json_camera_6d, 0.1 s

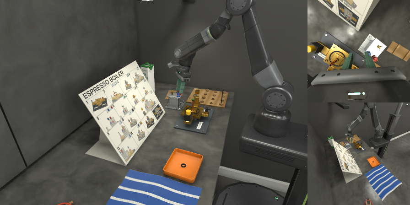R 154 -75 1255, -14 90 41, -30 -43 85, 36. Base. Camera 664, -4 -88 -46
{"arm": {"position": [0.154, -0.075, 1.255], "rotation": [-0.943, 0.002, -0.334, -0.302, -0.429, 0.851], "gripper": 0.036}, "base": [0.000, 0.000, 0.000]}

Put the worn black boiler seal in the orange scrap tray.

{"arm": {"position": [0.166, -0.056, 1.222], "rotation": [-0.732, 0.059, -0.679, -0.657, -0.324, 0.680], "gripper": 0.010}, "base": [0.000, 0.000, 0.000]}
